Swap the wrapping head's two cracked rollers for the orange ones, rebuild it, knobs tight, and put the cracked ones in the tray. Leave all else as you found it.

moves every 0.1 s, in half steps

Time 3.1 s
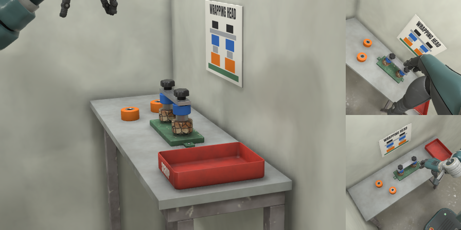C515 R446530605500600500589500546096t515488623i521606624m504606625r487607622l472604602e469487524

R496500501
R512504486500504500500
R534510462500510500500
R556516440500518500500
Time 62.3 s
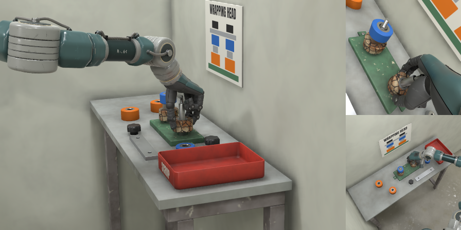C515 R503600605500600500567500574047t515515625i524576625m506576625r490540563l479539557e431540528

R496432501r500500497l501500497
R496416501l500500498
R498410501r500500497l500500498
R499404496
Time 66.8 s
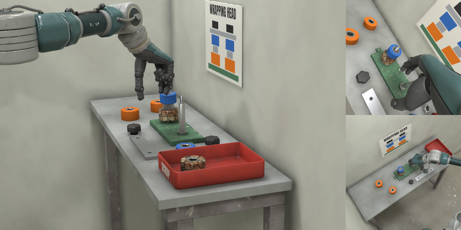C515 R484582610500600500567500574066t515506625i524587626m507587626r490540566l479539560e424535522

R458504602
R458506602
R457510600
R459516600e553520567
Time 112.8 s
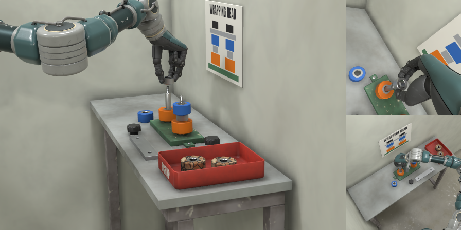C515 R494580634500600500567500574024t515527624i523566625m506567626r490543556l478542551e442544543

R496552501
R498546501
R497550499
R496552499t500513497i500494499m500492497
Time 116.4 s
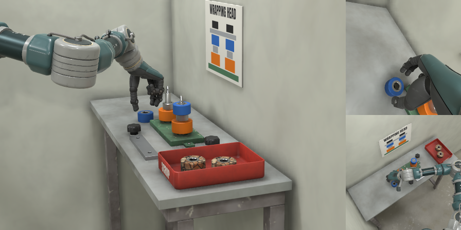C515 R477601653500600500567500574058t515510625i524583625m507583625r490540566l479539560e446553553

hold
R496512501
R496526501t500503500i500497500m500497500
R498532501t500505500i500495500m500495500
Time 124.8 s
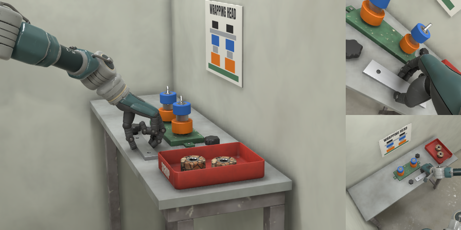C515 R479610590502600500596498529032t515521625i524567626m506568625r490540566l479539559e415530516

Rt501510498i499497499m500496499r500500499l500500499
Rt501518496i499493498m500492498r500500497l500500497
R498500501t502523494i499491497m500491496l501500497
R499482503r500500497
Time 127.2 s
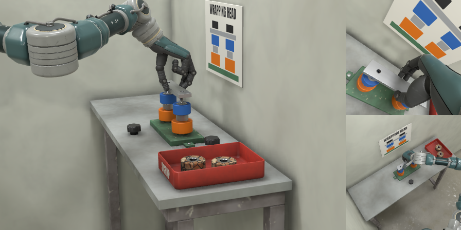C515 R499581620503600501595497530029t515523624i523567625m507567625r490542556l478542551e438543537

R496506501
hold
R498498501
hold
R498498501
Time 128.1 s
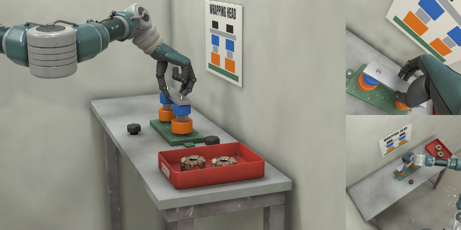C515 R499586620503600501595497530030t515522625i524567625m506567625r490542556l478542551e438544537

Rt500499500i499502500m500502500
R496500501t500499500i499502500m500502500
Rt500499500i500503500m500503500
Rt500495500i500507500m500506500r500499501l500499501
Rt500494500i500508500m500508500r500497503
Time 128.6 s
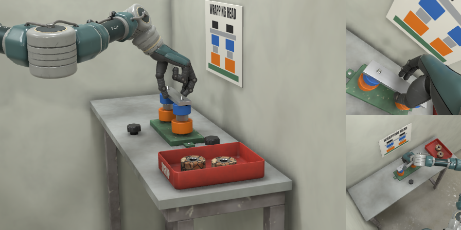C515 R499586620503600501595497530037t515519625i523571625m507571625r490542556l478541551e438544537

Rt500496500i500506500r500498506l500499504
R496498499t500499500l501499503
Rt500501500l501499506
Rr500500502
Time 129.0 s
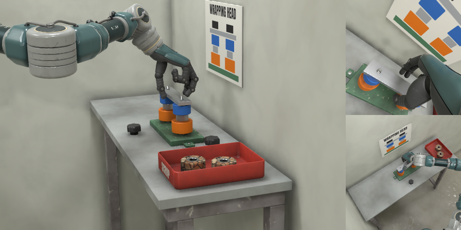C515 R499586620503600501595497530047t515515625i523577625m507577625r490540562l478540555e438544537

R496498501r500500502l500499504
Rr500500502l500500502
Rr500500502
R498490501r500500502
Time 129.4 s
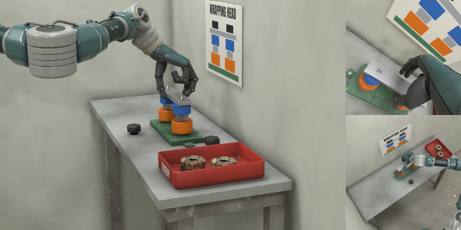C515 R499586620503600501595497530046t515516625i523577625m507577625r490540565l478539559e438544537

R498474501
R496464501
R496466501501500502500
R496474501
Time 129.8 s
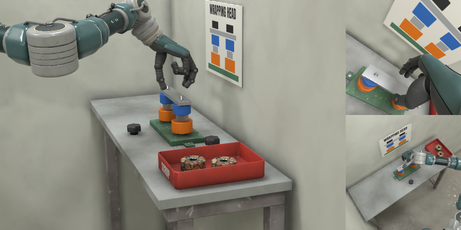C515 R499579620502600502595497530046t515516625i523577625m507577625r490540566l478539559e438543537

Re499492496
hold
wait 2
Rt500499500i500502501
Rt500494501i499509502m499491497
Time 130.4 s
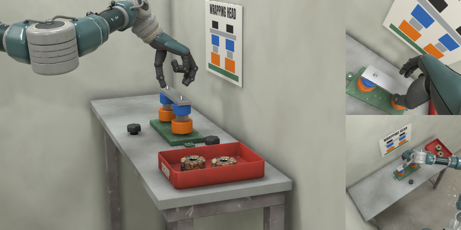C515 R499579620502600502595497530046t515516625i523578626m507577625r490540566l478539559e438542537

Rt500484501i495519501m498475480
Rt500476499i494523498m499468460
Rt501479497i494519496m501479460
Ri496510497m501492472
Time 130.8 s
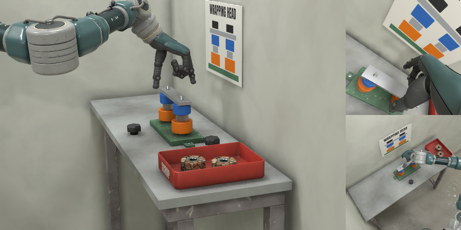C515 R499579620502600502595497530065t515493625i518602625m505545588r490540566l478539559e438542537

hold
Rm500499494
hold
Rt500503501i500495501
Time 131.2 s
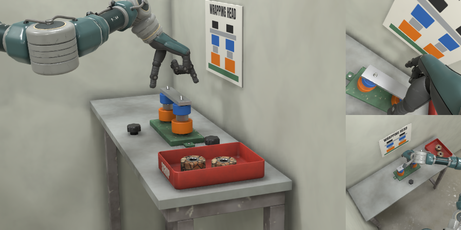C515 R499579620502600502595497530071t516488623i515606624m506544575r490540566l478539559e438542537

R477492501500494500500t500513502i500488502
R450484502500488500500t500518501i500484501
R423486502500484500500i500486501
R406500503498480501500t499511500i499488500
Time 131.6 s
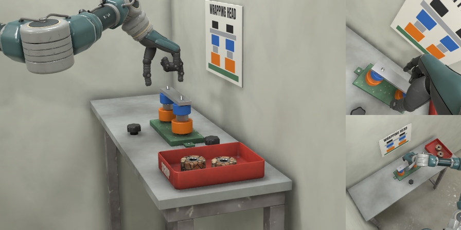C515 R490577621502600502593497537046t516505624i515589625m506543575r490540566l478539559e435540533

R408526503499478503500t499508500i499488500
R419554503499478503500t500509500i500491500
R440578503499478503500t500506500
R461590502499478503500
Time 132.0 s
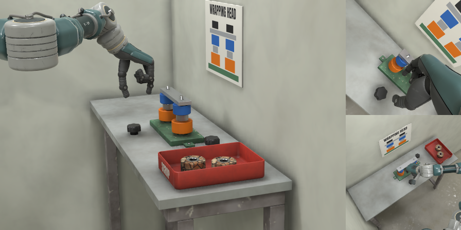C515 R473587621501600501586499552031t515514624i515578626m506543575r490540566l478539559e430539528

R477584501499480503500i500496499m500500499
R487570500498484501500t500499500i500500499
R494542500500490500500t500501500i500501500
R496516499
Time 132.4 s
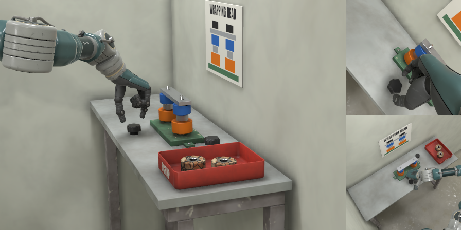C515 R470602621500600500579500561030t515515624i515577625m506543574r490540566l478539559e429540527

hold
R498498501
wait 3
R498498501
hold
hold
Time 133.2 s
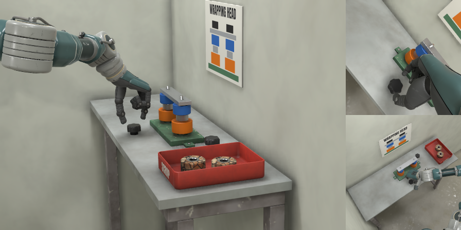C515 R470602621500600500579500562029t515516624i515578625m506543574r490540566l478539559e429540527

R498512501
R498524501t500503500i500497500
R496530501t500505500i500495500
R496526501i500495500
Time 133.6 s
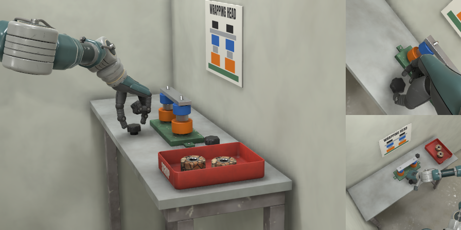C515 R471606621500600500579500562026t515518624i515575625m506543574r490540566l478539559e430541527

R496514501t500504500i500495500
R497504499t500504500i500495500m500500501
Rt500504500i500495500
Rt500504500i500495500
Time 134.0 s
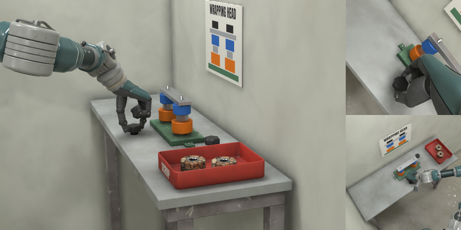C515 R470608621500600500579500562019t515523624i515570626m506543574r490540566l478539559e430541528

Rt500499500i500499500
Rt501507498i501492498m500500499r500500499
Rt501516496i502484495m500500497r500500497l501500497
Rt502522494i503479493
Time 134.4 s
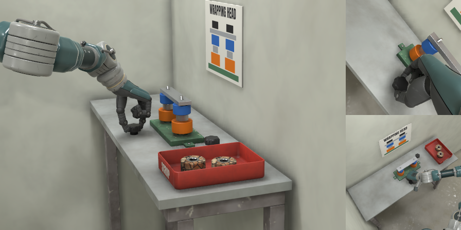C515 R470608621500600500579500561016t515524624i516568625m506543573r490540564l479539558e430541528

R496496501500498500500i502480494m500500497r500500497
R499478503500490500500t502521494m500500497r500500497l501501498
R501460502500480500500m500500497l501501498
R501446504500472500500m500500497r500500497l500500498
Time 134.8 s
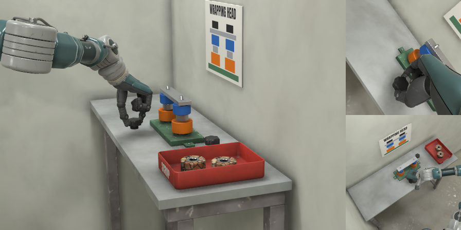C515 R471603621500600500572500569016t515525624i515568625m506543569r490540561l479540555e429540527

R504440507500466500500m500500497r500501497l500500498
R511440509500462500500
R516442510502462499500m500500497r500501498l500501498
R521444514502462499500
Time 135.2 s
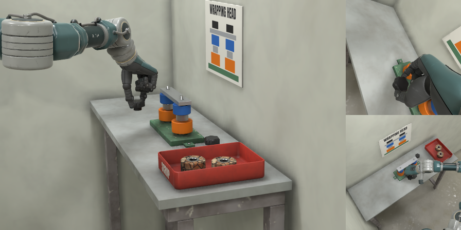C515 R474591623500600500551500586016t515525624i515568625m506543565r490541558l478541553e429538526

R525448517500462500500
R530452520500462500500m500501498r500501499l500501499
R532456521500462500500
R535460524500462500500e538510544
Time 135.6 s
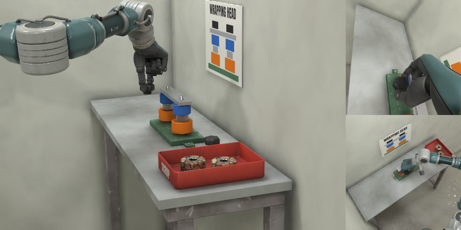C515 R481581627500600501526500597016t515525624i515568625m506544563r490542557l478542552e434541532

R540464525500462500500t501520495m500501499r500501499l500500499e540510552
R542470526499462498500e543510562
R543480528499464498500
R537490524499468498500
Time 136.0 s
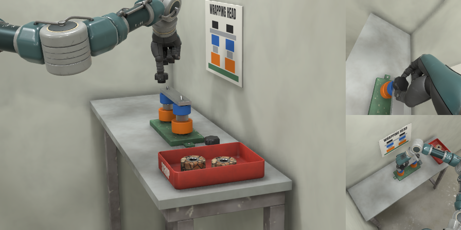C515 R491576633500600500499500600016t515525624i515568625m506545562r490542556l478542551e443543545

R527498518500476500500
R513500508500486500500
hold
hold
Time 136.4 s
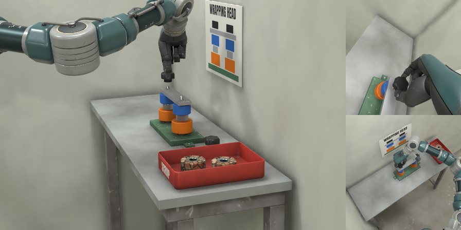C515 R494576635500600500490500599016t515525624i515568625m506545562r490542556l478542551e447544551

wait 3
R496500501
hold
R498500501
hold
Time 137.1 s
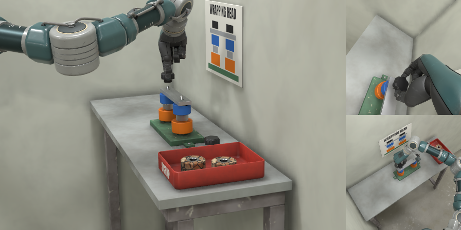C515 R494576635500600500490500599016t515525624i515568625m506545562r490542556l478542551e447544551

hold
hold
R494506500
R494512500
R496514499
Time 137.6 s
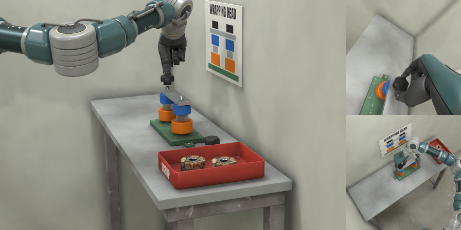C515 R493578635500600500490500599016t515525624i515568625m506545562r490542556l478542551e446545551

R496512501
R496508501
hold
hold
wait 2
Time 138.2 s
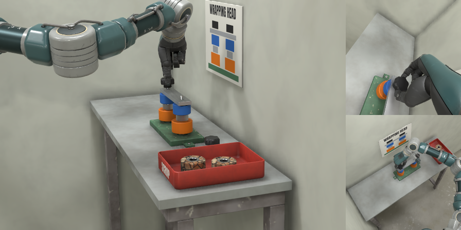C515 R493580635500600500490500599016t515525624i515568625m506545562r490542556l478542551e446545550

Rt501520494i504480494r499501500
hold
hold
hold
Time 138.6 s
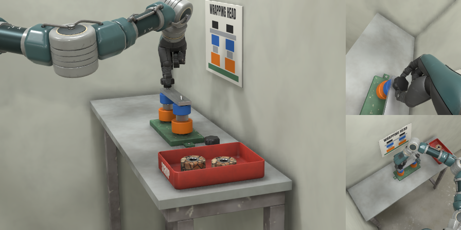C515 R493580635500600500490500599016t513525624i517568625m506545562r489543556l478542551e446545550

R496500501500506500500
R496502501500540500500
R496500501499576498500
R494498500499594498500t504521494
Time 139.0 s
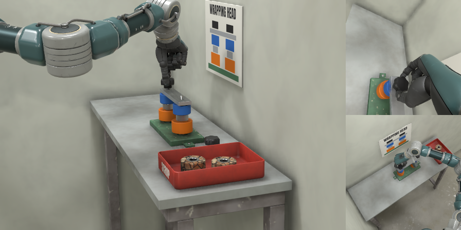C515 R493580635500600500526500596016t511525624i517568625m506545562r489543556l478542551e444544546

R496500501500596500500
R496500501500596500500
R494498502499596498500t507520495
R495500504497598499500
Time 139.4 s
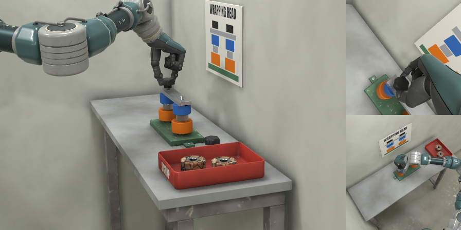C515 R493580635500600500582500557016t512526624i517568625m506545562r489543556l478542551e442543543

R497500503498606501500
R497498503499604498500
R494496502499568498500t507520494
R494492502
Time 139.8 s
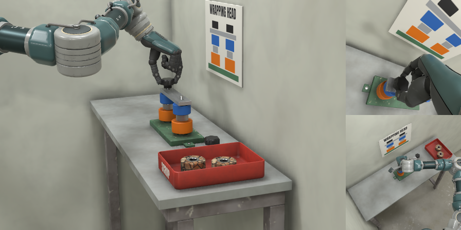C515 R494580635500600501600500502016t513526624i517568625m506545562r489543556l478542551e448546554

R494492502498504501500
hold
hold
R496498501500500500500
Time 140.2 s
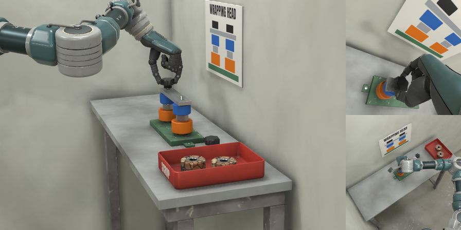C515 R494580635500600500600500501016t514526624i517569626m506545562r489543556l478542551e448546554

hold
hold
hold
R498498501500500500500
Rt506519494i501479493
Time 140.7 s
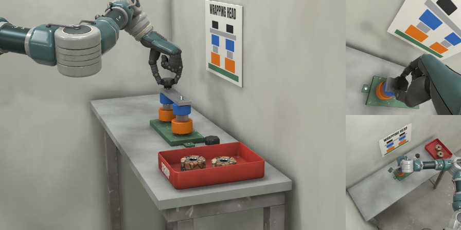C515 R494580635501600501600499501016t515526624i517568626m506545562r489543556l478542551e448546554

hold
hold
hold
hold
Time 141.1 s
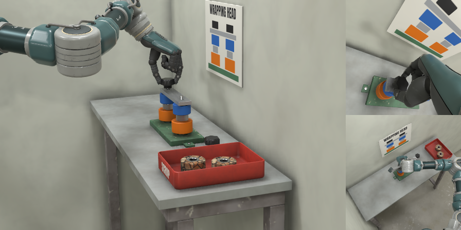C515 R494580635501600501600499501016t518525624i515568625m506545562r489543556l478542551e448546554

R496498501t501520495
hold
Rt501516496i503484495
Rt501506499i501494499
Rt500499500i500501500
Ri500501500
Rt500498500i500501500
Rt500498500i500501500
Rt500495500i500504500m500500501r500499501l500500501
Rt499494500i500507500m500499505r500498503l501499504
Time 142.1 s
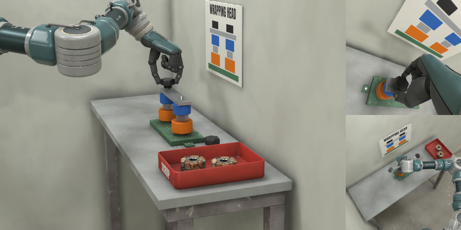C515 R494580635501600501600499501022t517522624i514572625m506545563r489543556l478542551e448546554

Rm500499506r500499503l500499503
Rt499497500i501503500m500500506r500498506l501498505
Rt499498500m500500506l500500503
Rt499499500m500500505r500500504l500501503
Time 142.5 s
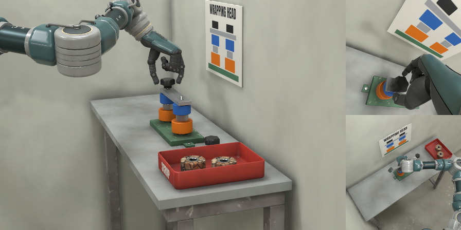C515 R494580635501600501600499501029t516517624i515578625m506544570r490540562l478540556e448546554

R496498501m500499504r500500502l501500502
R485496513498500501500r500500502l501500501
R473494521498498501500m500500501r500500502l501500501
R479496499500492500500r500500502l500499501
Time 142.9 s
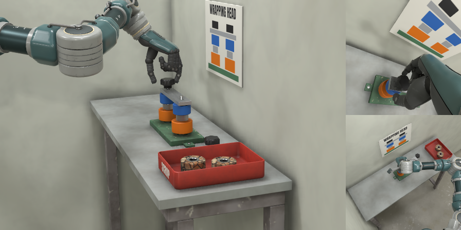C515 R491580637500600500600500501030t516516624i515579626m506543574r490540565l478540558e449546556

R488498464500488500500i500498500
R477498449500486500500i500496500
R455498458500484500500i499494499l501500501
R443500493501484502500i500491499l501500501
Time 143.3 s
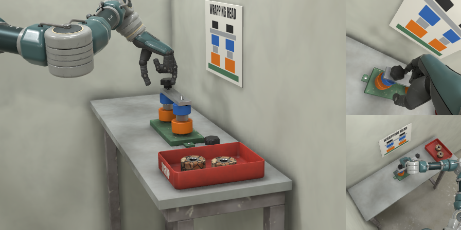C515 R487579629501600500599499511032t515516624i514583625m506544574r490540566l478539559e443545545

R447500530501482502500i501490499
R479500553500482500500i502492500
R520502554498482501500
R547502527498484501500i501502501
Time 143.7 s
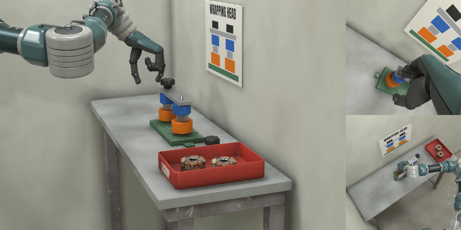C515 R483579637500600500597500523025t515516624i516569624m506544574r490540566l479539560e446546550

R554502491500484500500i500506501
R535498459502484499500i500505500
R516498438500486500500i498507500
R484500438500486500500i498501500
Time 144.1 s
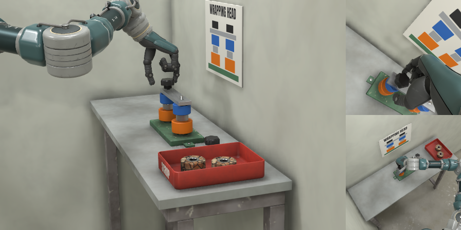C515 R491580632500600500594500535032t515516624i516583625m506544574r490540566l479539560e443545544

R454498456500486500500i498495500
R442498498500484500500i500493500
R451500537500484500500i501492500
R485500556500482500500i502494500e520506529
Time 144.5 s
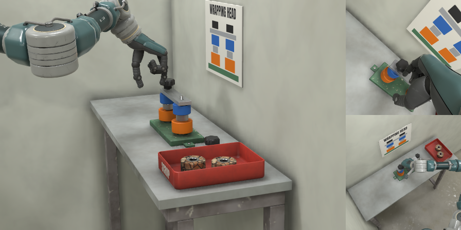C515 R482579628501600500590500544028t515516624i514575625m506544574r490540566l479539560e439543538

R522502554500482500500e524504536
R548502524501484502500i500503501
R555502488501484502500i500506501
R541498457500486500500i499507501
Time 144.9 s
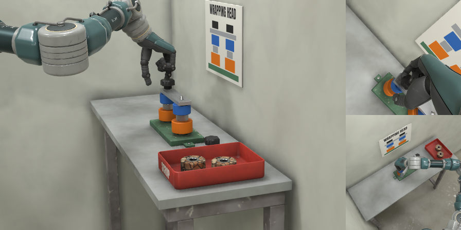C515 R489580636499600500583500556027t515516624i517574626m506544574r490540566l479539560e442544543

R517500437499486498500i498505500
R483500440499486498500
R453498459500486500500i499494499
R444498502500484500500i501492499
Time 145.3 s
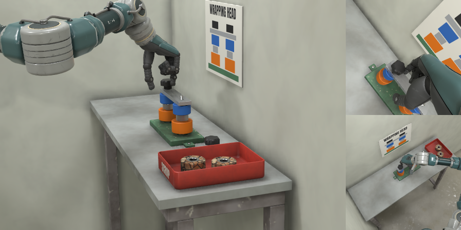C515 R488580624500600500577500564032t515516624i513583625m506544574r490540566l479539560e435541533

R454498540500482500500i502492499
R490500558500482500500
R526502553498484501500i501501501
R549504522501484502500i500505501
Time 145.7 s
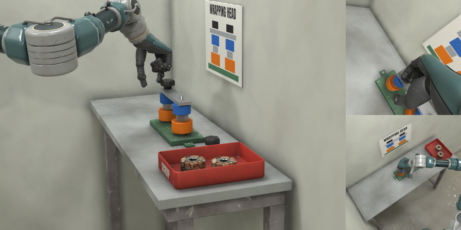C515 R485580633501600500568500573026t515516624i516570624m506544574r490540566l479539560e439543539

R555502488501484502500i499507501
R543500457500486500500i498507501
R518500439499486498500
R481500443499486498500i499497500
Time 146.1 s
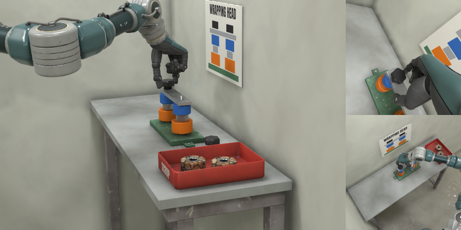C515 R494580627500600500559500580032t515516624i514584626m506544574r490540566l479539560e438543537

R450498464500484500500i500493500
R444498503500484500500i502491500
R455500544500482500500i502494500
R492502559498482501500i502498500
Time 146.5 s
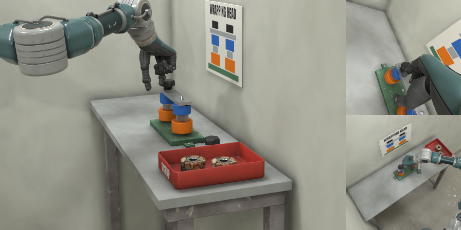C515 R485580625501600501550499586027t515516624i515573625m506544574r490540566l479539560e435541533

R528504552498484501500i501503500e538512551
R545504536500490500500i500506501
R545504521i498508501
R528502508500500500500i498506500
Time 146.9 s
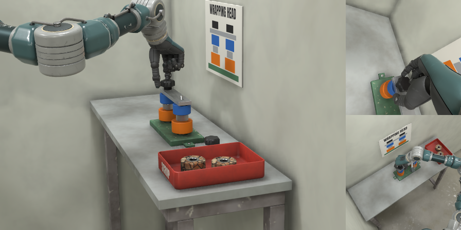C515 R492581635500600500543500590028t515516624i516576626m506544574r490540566l479539560e441544542

R507498502i499502500
hold
Ri500499500
R498498501500496500500
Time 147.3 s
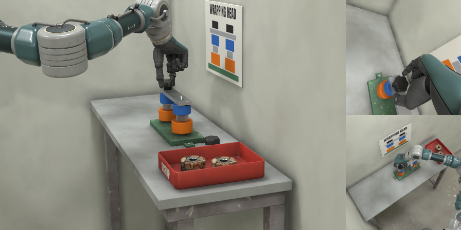C515 R493581634500600500543500590030t515516624i515578626m506544574r490540566l479539560e442544543

R498500501500466500500
R497500499500430500500
R498500501500406500500t500505500i500495500
R498498501500394500500
